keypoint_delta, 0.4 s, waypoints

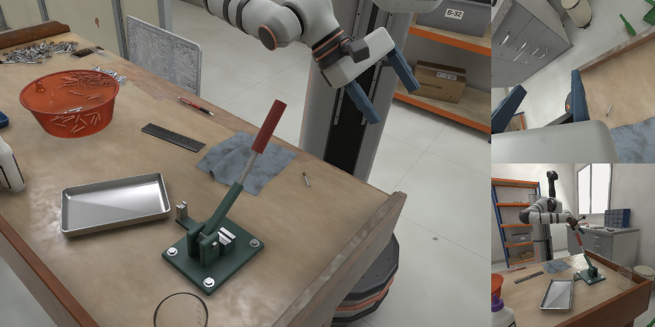R 237 352 593, 60 69 -40, -74 29 -61, 96. Camera 578, 3 62 78, 100 -4 0

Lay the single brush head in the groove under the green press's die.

R499510503491517505487509507
